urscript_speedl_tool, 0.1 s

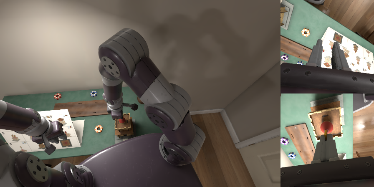R -112 687 293, -1 100 2, 9 2 -100, 3. L -364 632 160, -1 100 1, -90 0 -43, 24. Base. Camera 1753, 0 84 54, 100 0 0

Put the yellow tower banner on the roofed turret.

speedl(in_tool([0.000, -0.004, 0.008, 0.00, 0.00, 0.00]), a=5) # right
rq_move(255) # right
speedl(in_tool([0.000, 0.000, 0.000, 0.00, 0.00, 0.00]), a=5) # left
rq_move(189) # left
set_base([0.000, 0.000, 0.00])
